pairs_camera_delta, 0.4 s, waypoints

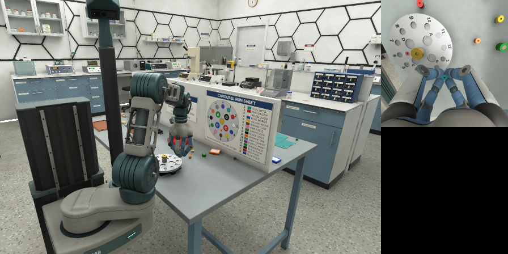R -46 124 1065, -1 94 33, 97 10 -24, 10, tips 0 -15 157, 14 0 157, 0 15 157, -15 0 157. Base. Camera 1407, 2 -94 -33

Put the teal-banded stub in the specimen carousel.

position x=+0 y=+0 z=+1 rotation rx=+0.0 ry=+0.0 rz=+0.1 grip=-10 thumb thumb_x=+0 thumb_y=+4 thumb_z=-2 index index_x=-6 index_y=+0 index_z=-3 middle middle_x=+0 middle_y=-7 middle_z=-3 ring ring_x=+7 ring_y=+0 ring_z=-3 | base forward=-11 left=+0 turn_left=-0.3
